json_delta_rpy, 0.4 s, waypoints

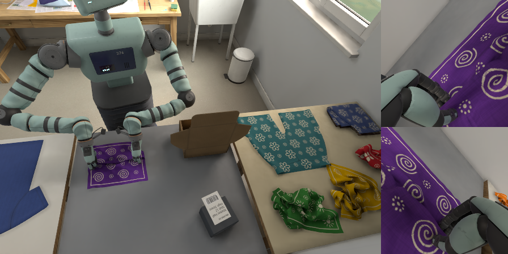R 425 -207 791, 0 0 -100, 99 -16 0, 3, tips 13 32 103, 18 46 104, 4 49 104. L 461 -13 791, 0 0 -100, -99 12 0, 4, tips 13 -31 103, 17 -45 104, 3 -49 104. Base. Camera 968 16 1704, -54 26 -80, 35 93 6

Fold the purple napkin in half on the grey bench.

{"right": {"position": {"x": 0.2, "y": 0.0, "z": 0.5}, "rotation": {"roll": 0.0, "pitch": 0.2, "yaw": 0.0}, "grip": 0.11, "thumb": {"thumb_x": -0.1, "thumb_y": -3.1, "thumb_z": 1.2}, "index": {"index_x": 0.0, "index_y": 4.2, "index_z": 1.2}, "middle": {"middle_x": 0.0, "middle_y": 0.9, "middle_z": 1.7}}, "left": {"position": {"x": 0.3, "y": 0.1, "z": 0.6}, "rotation": {"roll": 0.0, "pitch": 0.1, "yaw": 0.0}, "thumb": {"thumb_x": 0.1, "thumb_y": 0.6, "thumb_z": 0.4}, "index": {"index_x": 0.0, "index_y": -1.5, "index_z": 0.5}, "middle": {"middle_x": 0.0, "middle_y": 0.2, "middle_z": -0.1}}, "base": {"forward": -0.1, "left": 0.1, "turn_left": 0.0}}
